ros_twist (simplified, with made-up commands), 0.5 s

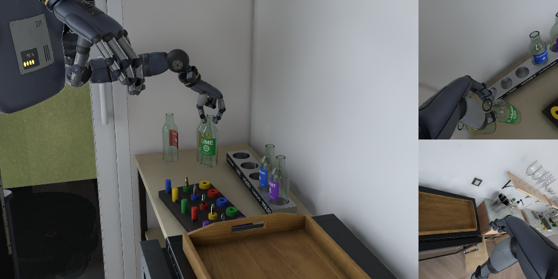R 456 -255 566, 0 0 -100, 100 0 0, 96, tips 15 -12 123, 21 106 124, 4 106 125, -13 107 122, -28 104 102. L 311 606 200, -2 0 -100, -80 -60 1, 20, tips 15 -29 124, 24 -63 126, 7 -64 125, -10 -41 57, -21 -41 52. Base. Camera 939 -1048 819, -33 87 -36, 93 36 0

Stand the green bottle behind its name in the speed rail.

right_twist: {linear: {x: 0.000, y: 0.000, z: 0.000}, angular: {x: 0.00, y: 0.00, z: 0.00}}
right_gripper: {position: 0.096}
right_thumb: {thumb_x: 0.000, thumb_y: 0.000, thumb_z: 0.000}
right_index: {index_x: 0.000, index_y: 0.000, index_z: 0.000}
right_middle: {middle_x: 0.000, middle_y: 0.000, middle_z: 0.000}
right_ring: {ring_x: 0.000, ring_y: 0.000, ring_z: 0.000}
right_little: {little_x: 0.000, little_y: 0.000, little_z: 0.000}
left_twist: {linear: {x: 0.164, y: 0.055, z: 0.021}, angular: {x: -0.02, y: 0.00, z: -1.16}}
left_gripper: {position: 0.004}
left_thumb: {thumb_x: 0.000, thumb_y: 0.000, thumb_z: 0.000}
left_index: {index_x: 0.000, index_y: 0.000, index_z: 0.000}
left_middle: {middle_x: 0.000, middle_y: 0.000, middle_z: 0.000}
left_ring: {ring_x: 0.001, ring_y: -0.004, ring_z: -0.002}
left_little: {little_x: 0.000, little_y: 0.000, little_z: 0.000}
cmd_vel: {linear: {x: 0.000, y: 0.000}, angular: {z: 0.000}}
